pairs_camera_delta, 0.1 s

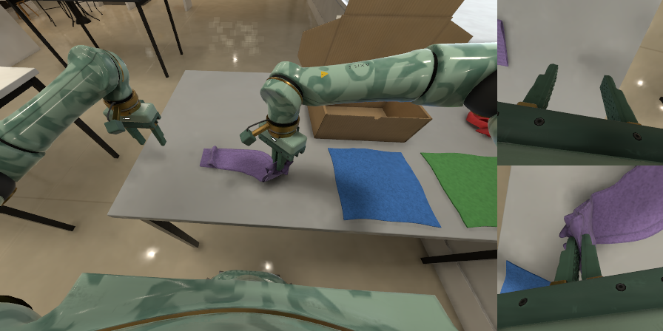R 83 -3 463, 7 65 76, -61 -57 55, 6. L -297 -77 509, 1 56 83, -100 -5 5, 56. Base. Head 3 56. Camera 473, 0 -56 -83

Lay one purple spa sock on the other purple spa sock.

R: position x=-8 y=-13 z=+4 rotation rx=-2.0 ry=-0.2 rz=-2.2 grip=+1 | L: position x=+0 y=+0 z=+0 rotation rx=+0.0 ry=+0.0 rz=+0.0 | base forward=+0 left=+0 turn_left=+0.0
